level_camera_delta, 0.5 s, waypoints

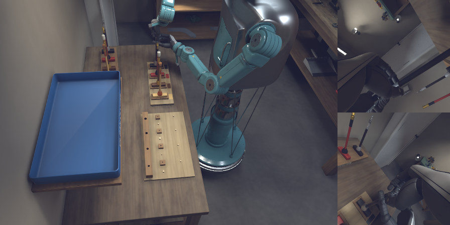R -36 870 1261, 0 100 0, -36 0 93, 16, tips 15 31 124, 24 61 125, 6 63 125. L -40 901 1279, -99 0 15, -15 11 -98, 3, tips 11 -22 126, 20 -39 111, 5 -41 111. Base. Camera 1104, 3 77 63, 100 -4 0

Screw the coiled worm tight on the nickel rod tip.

R500500500500413500499t500501500i500501500m500500500 L500500500500500500497t501475494i501509493m499507495 B500500500
